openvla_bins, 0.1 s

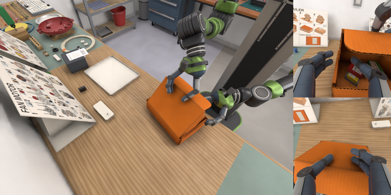R 119 -15 524, -38 83 42, -74 -54 40, 43, tips 0 -31 145, 12 29 147, -12 30 147. L 222 72 540, -81 55 -21, -57 -66 49, 43, tips 0 30 145, 12 -30 147, -12 -30 147. Base. Camera 1391, 1 -59 -80

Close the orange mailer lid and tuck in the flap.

131 128 129 128 129 129 88 128 128 128 128 128 128 128 128 128 134 113 134 128 130 132 86 128 128 128 128 128 128 128 128 128 128 128 128
